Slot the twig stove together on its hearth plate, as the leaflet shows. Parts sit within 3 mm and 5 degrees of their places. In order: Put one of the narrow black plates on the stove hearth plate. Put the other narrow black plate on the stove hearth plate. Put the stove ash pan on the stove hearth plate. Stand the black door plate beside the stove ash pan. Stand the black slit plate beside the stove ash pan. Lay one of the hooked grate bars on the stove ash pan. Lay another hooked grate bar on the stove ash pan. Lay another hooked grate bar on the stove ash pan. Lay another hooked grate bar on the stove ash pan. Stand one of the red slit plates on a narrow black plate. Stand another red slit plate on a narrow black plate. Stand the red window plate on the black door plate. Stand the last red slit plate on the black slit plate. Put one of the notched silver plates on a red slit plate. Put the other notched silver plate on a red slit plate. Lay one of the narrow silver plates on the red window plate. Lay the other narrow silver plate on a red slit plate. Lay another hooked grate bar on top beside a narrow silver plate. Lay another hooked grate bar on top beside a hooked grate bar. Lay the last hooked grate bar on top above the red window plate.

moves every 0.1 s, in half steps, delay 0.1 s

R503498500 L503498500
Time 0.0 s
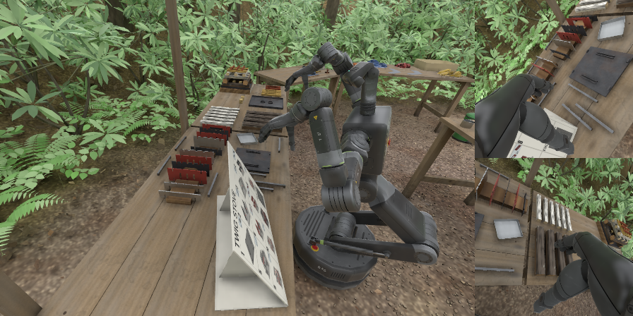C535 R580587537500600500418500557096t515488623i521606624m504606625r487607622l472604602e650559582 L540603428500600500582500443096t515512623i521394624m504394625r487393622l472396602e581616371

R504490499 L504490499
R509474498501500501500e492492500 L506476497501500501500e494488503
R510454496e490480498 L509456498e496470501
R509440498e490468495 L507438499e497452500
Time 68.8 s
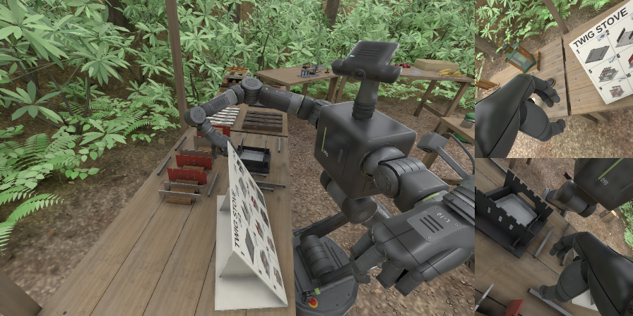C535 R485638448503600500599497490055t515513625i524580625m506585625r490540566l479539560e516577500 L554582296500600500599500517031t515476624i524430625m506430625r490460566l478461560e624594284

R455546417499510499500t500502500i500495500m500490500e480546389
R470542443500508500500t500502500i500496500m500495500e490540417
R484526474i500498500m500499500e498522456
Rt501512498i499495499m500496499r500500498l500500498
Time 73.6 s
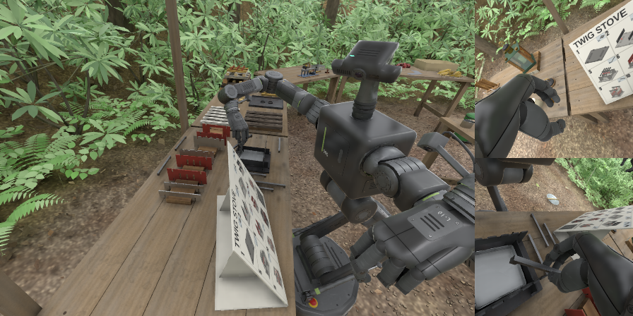C535 R509628472504600497542496409000t507539623i527549623m507557626r490543556l478542551e547578542 L554582296500600500599500517031t515476624i524430625m506430625r490460566l478461560e624593284

R575510591499564496500t513530486i494493497m498479488
R568524584499558496500t516528487m498478487
R549540560500542497500t517528487i497491496
R527550535501524499500t518529486i498489494m499477486e569548505
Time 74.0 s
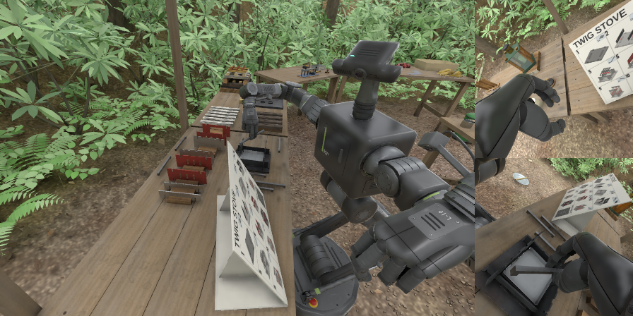C535 R524632491504600494499494400000t504541621i522550624m506558626r490543556l478542551e583597557 L554582297500600500599500517031t515476624i524430625m506430625r490460566l478461560e624593284

R509538513501508499500
Rt518529486
hold
Rt518530485i496488494
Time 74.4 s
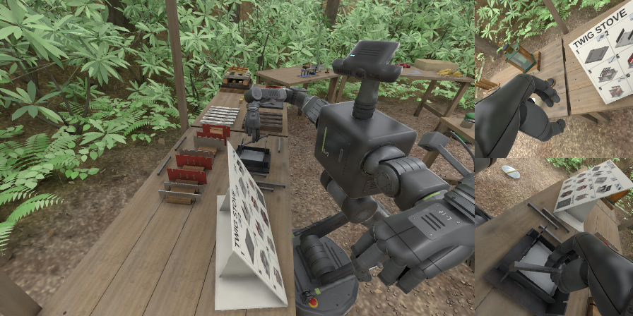C535 R525637492504600494496495400000t506540622i524550624m507558626r490543556l478542551e587600557 L554582296500600500599500517031t515476624i524430625m506430625r490460566l478461560e624593284

hold
Rt517530485i497485493
hold
R496500498m498481488
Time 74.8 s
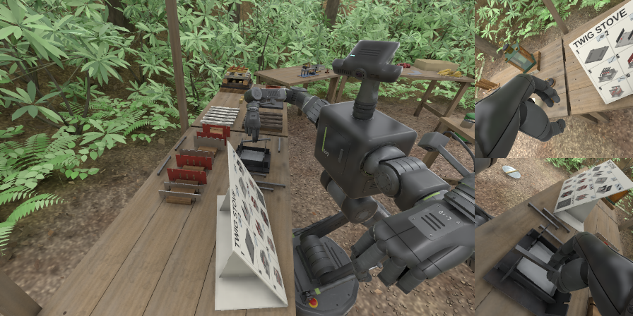C535 R525636492504600495496495400001t520538624i520555625m506551623r490543556l478542551e587600557 L554582296500600500599500517031t515476624i524430625m506430625r490460566l478461560e624593284

Rt504532484i500480491m499488493
Rt494529485i499479490m500497499
Rt487522489i499476488m500502502
Rt484520490i499478489m500503502
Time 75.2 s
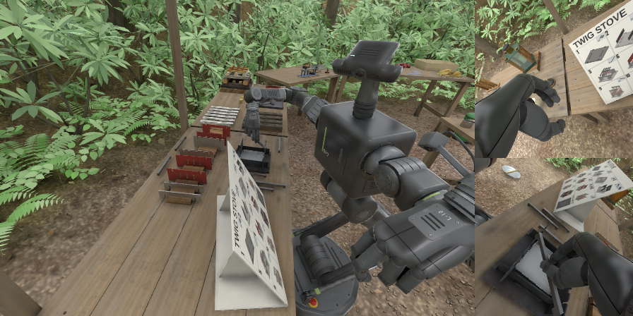C535 R525637492504600495496495400000t533547620i522557626m505542618r490543556l478542551e586599557 L554582296500600500599500517031t515476624i524430625m506430625r490460566l478461560e624593284

Rt482521489i496479490
R497494500497494500500t481522489
R494488500496480501500t481521489m500499500
R493486498494468503500t480522488
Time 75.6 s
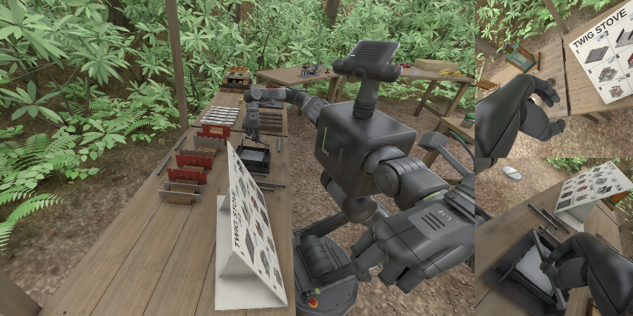C535 R525636492504600494498494400000t531545621i524558626m505546621r490543556l478542551e586599557 L554582296500600500599500517031t515476624i524430625m506430625r490460566l478461560e624593284

R492490497491462502500t480523488m500496498
R492494497491462502500i494475487m500491494
R490496498491462502500t497522489i494477489m499482489
R492498500493462501500t511521489i498493497m497481489
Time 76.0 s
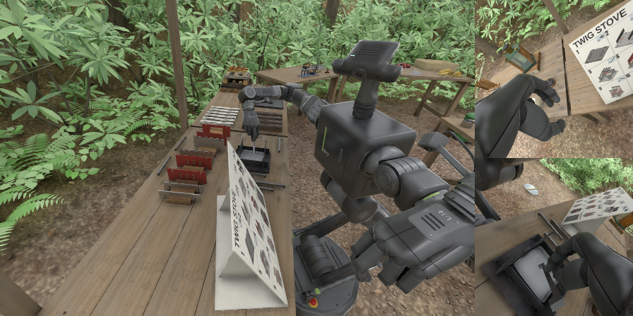C535 R523634491504599490523489403000t508551618i520539618m509556626r490543556l478542551e580595556 L554582296500600500599500517031t515476624i524430625m506430625r490460566l478461560e624593284

R492502500492462500500i500501502
R493504498492462500500
R492506497492462500500i500499500m498480489
R492510497493462498500i500497499
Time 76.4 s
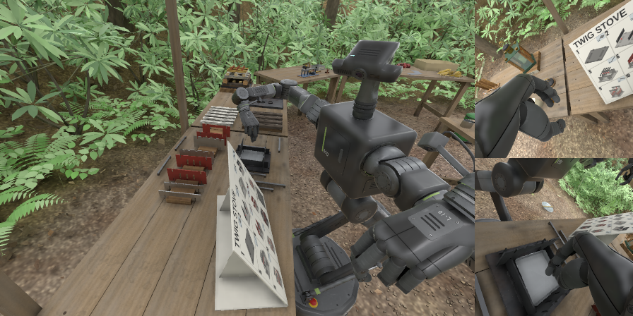C535 R522635491507599485546484413000t509552618i520539619m507557626r490543556l478542551e571590555 L554582296500600500599500517031t515476624i524430625m506430625r490460566l478461560e624593284

R490518498493464498500
R494520500496472498500t508517491i499500500m497480489r500500499l500501499
R497512500497486500500t507509496i501504503m498485493r500501498l500501498
Rt506501499i502507503m498489495
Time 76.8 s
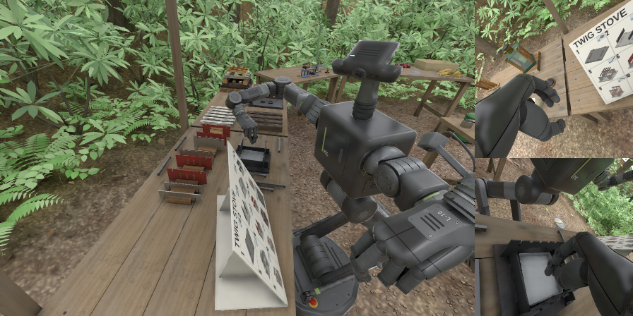C535 R521638490511598483564480426000t510552619i520539620m508557627r490543555l478542550e563587552 L554582296500600500599500517031t515476624i524430625m506430625r490460566l478461560e624593284

Rt506493502i503508504m497493498r500501498l500501498
Rt505490503i503509504m498495499r499500500l500500501
Rr500499503l501499503
R497498500500504500500r500498504l501498504
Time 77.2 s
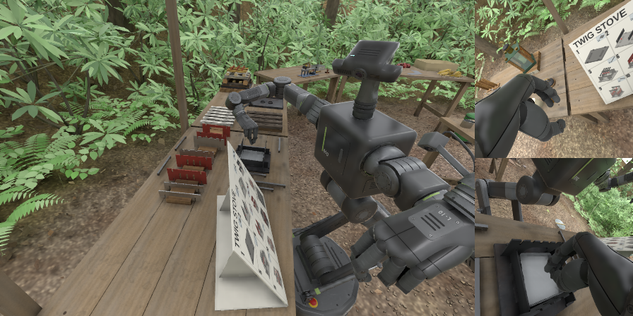C535 R521638490511598483564480426000t512545620i523547624m506554627r490543555l478542550e562587551 L554582296500600500599500517031t515476624i524430625m506430625r490460566l478461560e624593284

R493494501501514501500r500498504l501498504
R486492502504524502500r500499503
R481488503504532502500t502509497i499495498m500494497r500499503l501499502
R480488505504536502500t501492502i500500501m500499500r500499507l501499505
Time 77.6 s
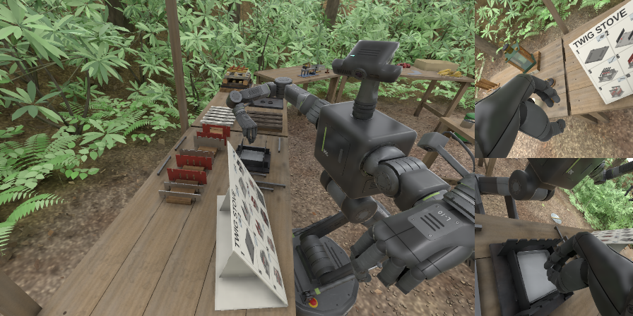C535 R519637490509598484556482419000t515541622i524550625m506552626r490542559l478540554e564587552 L554582296500600500599500517031t515476624i524430625m506430625r490460566l478461560e624593284

R480488505506538503500t501495502i500500501l500499506
R480488505506538503500t501496501l500499504
R479488503506538503500t500500501
R479488503506538500500m501499500
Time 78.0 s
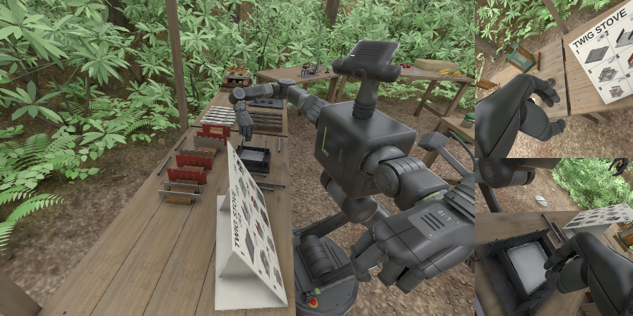C535 R515635491503599485534485407000t516538623i524550626m506551626r490541566l478539559e569589554 L554582296500600500599500517031t515476624i524430625m506430625r490460566l478461560e624593284

R479488500506538500500t500501501
R477488502506538500500t500502500
R479490503506538500500t500503501
R479490503506538500500t500504500m500500499
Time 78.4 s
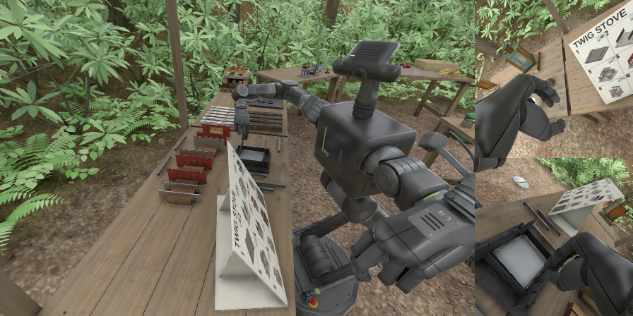C535 R511633492500599489510489401000t515539624i524550626m507550626r490541566l479539559e573591555 L554582296500600500599500517031t515476624i524430625m506430625r490460566l478461560e624593284

R479488503506538500500t500504500
R477488502507536499500t501510496i498495498m499495497r500500499l500500499
R477488502507536499500t502517493i497491496m499491495r500500497l501500497
R477490502506538497500t501510496i498495497m499494497l501501497
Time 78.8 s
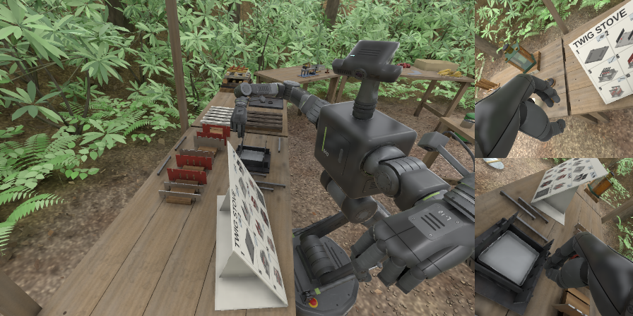C535 R507631493498600494484493401000t515542624i524550625m506550625r490541565l478539559e575592556 L554582296500600500599500517031t515476624i524430625m506430625r490460566l478461560e624593284

R479490503506538497500t500501499i499499499m500499499r500500497
R479492503506538497500r500500497l501500498
R477492502506536497500l500500498
R479494500504534499500r500501498l500501498
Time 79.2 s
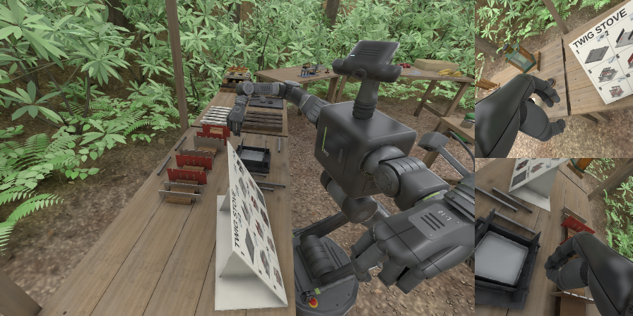C535 R502629493499600498460498408000t515541623i523550625m507550625r490540561l479539556e576592556 L554582296500600500599500517031t515476624i524430625m506430625r490460566l478461560e624593284

R482498501504530499500
R489500502501522499500
R494502503
Rl500500501
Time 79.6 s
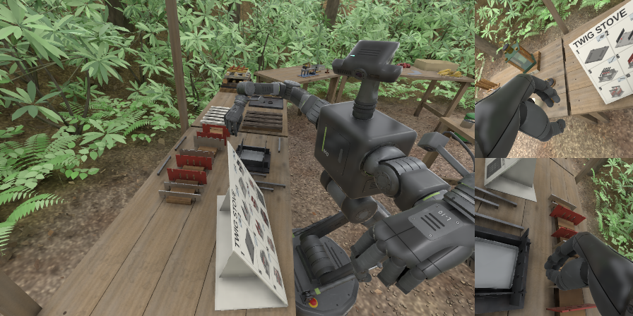C535 R499629493500600500444500417000t515541623i523550625m507550625r490541560l479541554e575592556 L554582296500600500599500517031t515476624i524430625m506430625r490460566l478461560e624593284

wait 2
Rt500502500i500499500
Rt500493502i502511503m499494495r500500501
Rt499477504i501528504m498488480r500500502
Rt499464503i497541502m499489462r500499503l500500502
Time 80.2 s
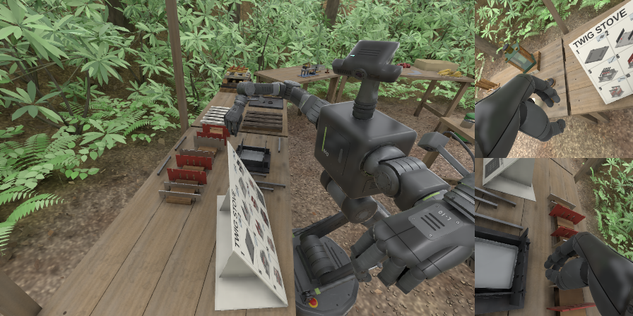C535 R499629494500600500444500417000t516538625i525556627m506547622r490541560l478541555e576592556 L554582296500600500599500517031t515476624i524430625m506430625r490460566l478461560e624593284

Rt500460499i492541497m500498461r500499505l501498503
Rt501469496i494528495m501505472r500498503
Rt500480496i494515496r500500502l500499503
Rt500490497m501503495r500500501
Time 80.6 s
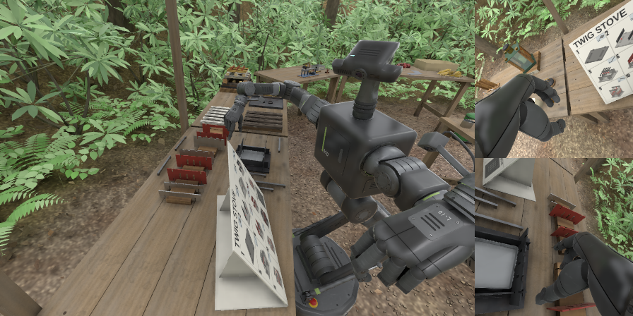C535 R499629494500600500444500417062t515494625i518602625m506542577r490540565l479539558e576592556 L554582296500600500599500517031t515476624i524430625m506430625r490460566l478461560e624593284

hold
R503502506500498500500t500507501i499496501
R510508523499490501500t500513501i499489501
R519518545497480500500t500514500i499485500
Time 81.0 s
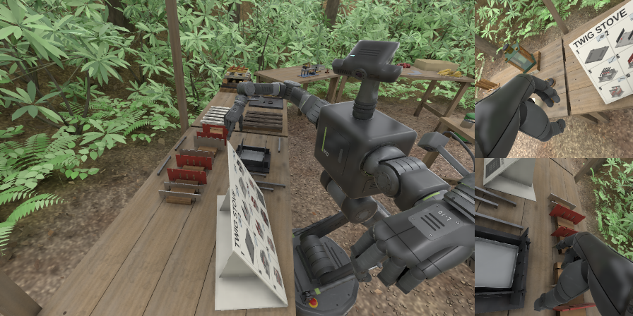C535 R500630495499600500446499416062t515495624i515600625m506544574r490540566l478539560e577592556 L554582296500600500599500517031t515476624i524430625m506430625r490460566l478461560e624593284

R528528561496472501500t500512495i500486495e541528503
R531538569494468503500t500512488i500487487e542534502
R532546571494466503500t501512484i501488484
R529554568494468503500t501509487i501490488
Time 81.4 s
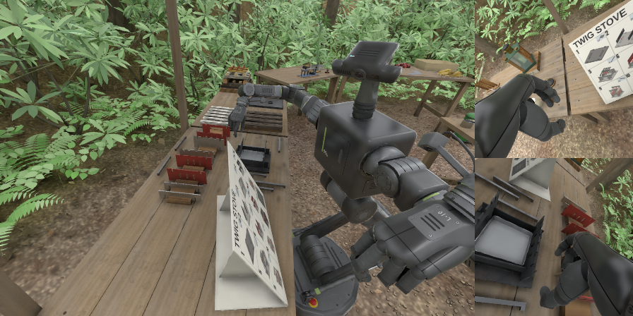C535 R505635506498600496461496408037t515511617i515582616m506544574r490540566l478539560e583597557 L554582296500600500599500517031t515476624i524430625m506430625r490460566l478461560e624594284

R528566561496470501500t501511493i501490495
R523570549497476500500t501510497i501491499
R514564533499484499500t501512499i501490500
R506548516500492500500i501495500
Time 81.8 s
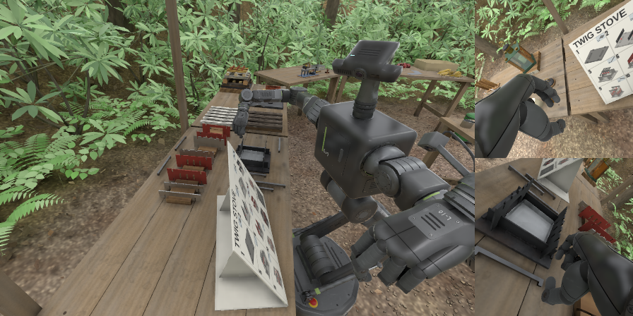C535 R510648517499600493479493403018t517523607i517570608m506544574r490540566l478539560e588600557 L554582296500600500599500517031t515476624i524430625m506430625r490460566l478461560e624593284

R501526507t500504500
R500508500t500497499i501495498m500500499l501500499
Rt500504497i502488495m500500497r500500498l501500498
Rt501512494i503483491r500500497l501500497
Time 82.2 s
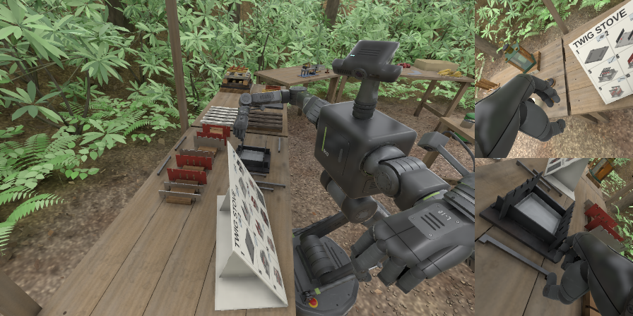C535 R511653518499600493481493402011t517528606i518563607m506544574r490540566l479539559e588599557 L554582296500600500599500517031t515476624i524430625m506430625r490460566l478461560e624593284

Rt500498501i499503502m500500501r500500501l500500501
Rt500497503
Rr500500502l500500502
R499512499
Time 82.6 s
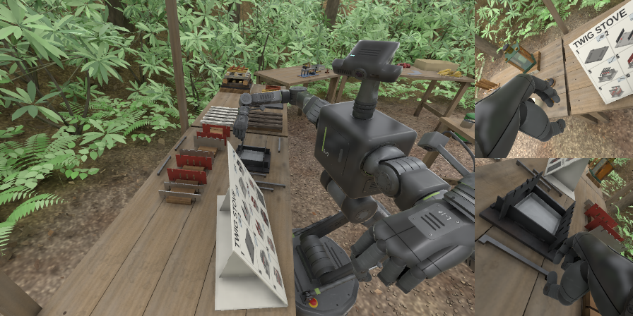C535 R511653518499600493481493402008t517530606i518563608m507544574r490540566l479539560e588599557 L554582296500600500599500517031t515476624i524430625m506430625r490460566l478461560e624593284

R499526496497500500500
R499538496
R499540496
R499540496
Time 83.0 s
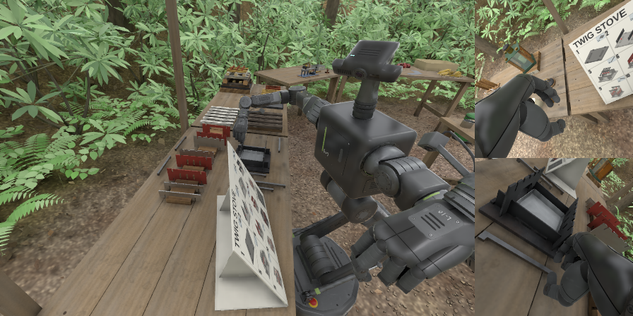C535 R511659517499600492481492402009t517530607i518564608m507544574r490540566l479539560e586599557 L554582296500600500599500517031t515476624i524430625m506430625r490460566l478461560e624593284

R499536496e489486502
R500524497e490486501
hold
R501510501
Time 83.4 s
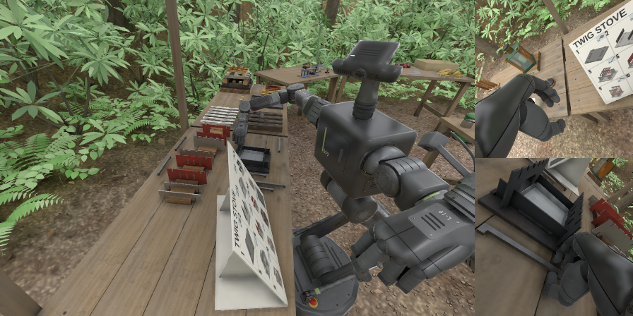C535 R510663517498600491481491402008t517530607i518563607m507544574r490540566l479539560e585597557 L554582296500600500599500517031t515476624i524430625m506430625r490460566l478461560e624593284

Ri500501501
hold
Rt500505500i500497501
Ri500496501
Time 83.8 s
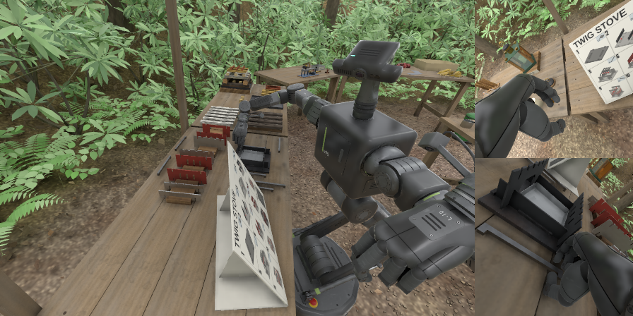C535 R510663517498600490481490402008t517530607i518563607m507544574r490540566l479539560e585597557 L554582296500600500599500517031t515476624i524430625m506430625r490460566l478461560e624593284

hold
Ri500495500
Rt500502500
Ri500495500
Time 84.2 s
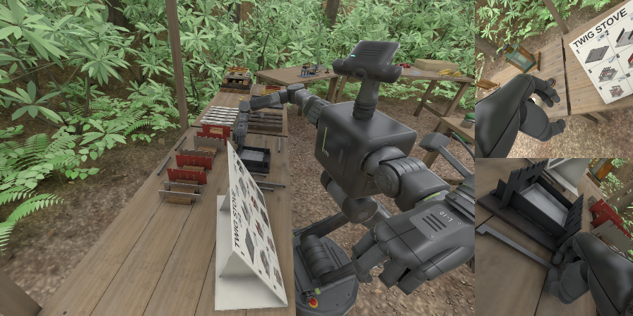C535 R510662516498600490481490402002t517535607i518561608m507544574r490540566l479539560e585597557 L554582296500600500599500517031t515476624i524430625m506430625r490460566l478461560e624593284

Rt500502499i500495500
Rt500497500i500501500
Rt501500499i501497498m500500499r500500499l500500499
Rt501503498i501495497m500500497r500500497l500500497
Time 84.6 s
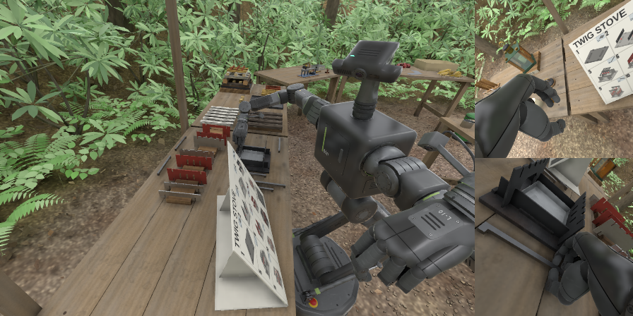C535 R511664517499600491481491402000t517536605i519557607m507544574r490540566l479539560e585597557 L554582296500600500599500517031t515476624i524430625m506430625r490460566l478461560e624593284

Rt501505498i501494497l501500497
Rm500500497r500500497
Rt501506498i501494497m500500497r500500497l501501497
Rm500500497
Ri501493497m500500497r500500497l500500498
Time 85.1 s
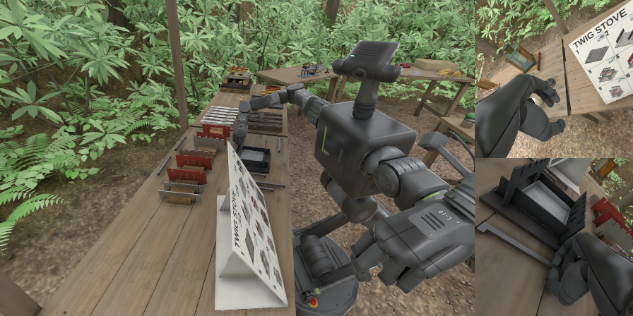C535 R511664517499600492481492402000t517536605i519556607m507544570r491540562l479539556e585597557 L554582296500600500599500517031t515476624i524430625m506430625r490460566l478461560e624593284

Rm500500497r499500497l500500498
R500496500
R503488500503498500500m500500497r500501498l500501498
R503480500
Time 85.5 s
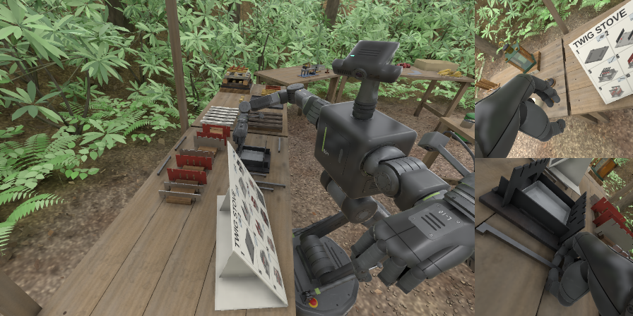C535 R511663517499600492481492402000t517536605i519555607m507544566r490540558l479540553e585597557 L554582296500600500599500517031t515476624i524430625m506430625r490460566l478461560e624593284

R501474499
R504466496t501507498m500501498r499501499l500501499
R507454496
R514446495
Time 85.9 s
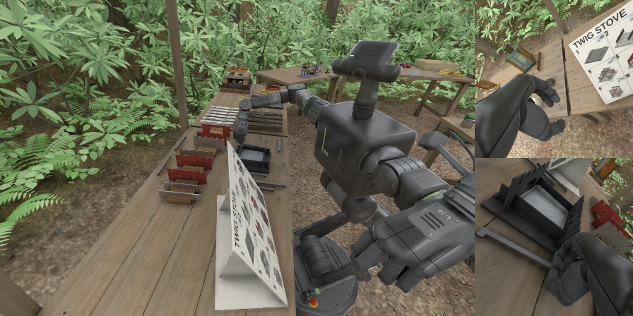C535 R511659517499600493482493402000t517536606i519555608m507544564r490541557l479541552e586597557 L554582297500600500599500517031t515476624i524430625m506430625r490460566l478461560e624593284

R519444494i501494495r500501499
R523446493
R525448491
R529450493t501505498i501496497r500502499
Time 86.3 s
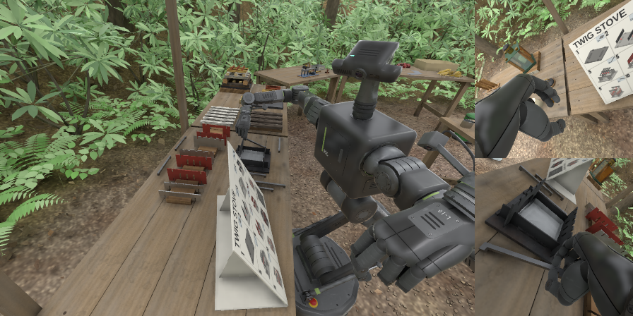C535 R515650516498600493482493402000t518536607i519555607m507545563r490542556l478541551e591598557 L554581297500600500599500517031t515476624i524430625m506430625r490460566l478461560e624593284

R531454493t501505497i501495497e530516497
R537458493t501506497e534522496
R539462492t500507496i501494496
R536462492
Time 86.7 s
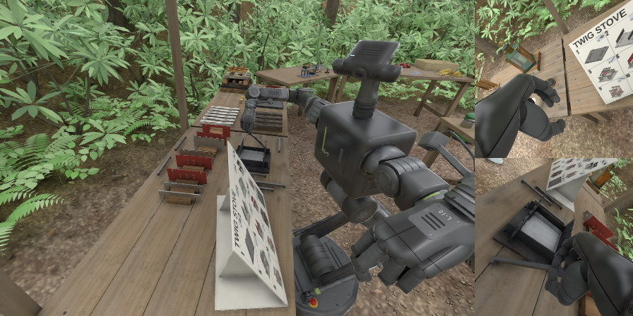C535 R521641515498600493482493402000t518536606i519555607m507545563r490543556l478541551e597601557 L554582296500600500599500517031t515476624i524430625m506430625r490460566l478461560e624593284

R529458493t501508496i502493496
R516452497
R506446497
R500444500
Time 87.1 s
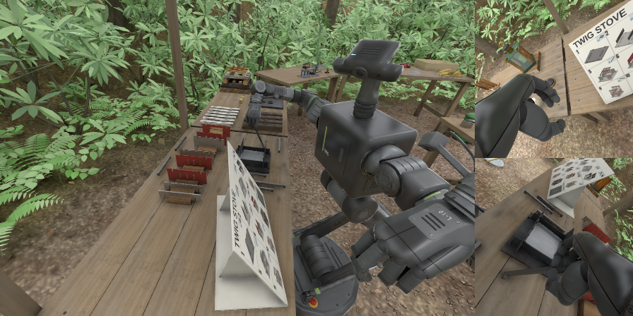C535 R527633514498600493482493402000t518536606i520555607m507545563r490543556l478541551e602603556 L554582296500600500599500517031t515476624i524430625m506430625r490460566l478461560e624593284

R497444500
R497442500
R497444500
R499460499
